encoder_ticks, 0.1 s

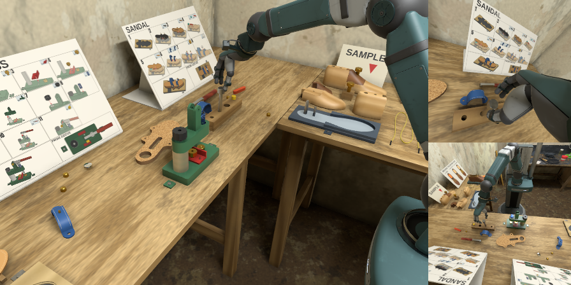R joints 25 32 82 28 20, 684 -259 132, 13 16 -98, 76 -64 0, 40, tips 15 20 124, 24 74 125, 6 75 125. Torso joints 484. Base. Camera 217 602 554, 41 -73 -55, -86 -51 3
2329,2407,2976,2369,2270,40,15,20,124,24,74,125,6,75,125,484,0,0,2048

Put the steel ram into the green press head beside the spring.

2326,2419,2986,2348,2271,32,15,26,124,24,71,125,6,71,125,484,0,0,2048
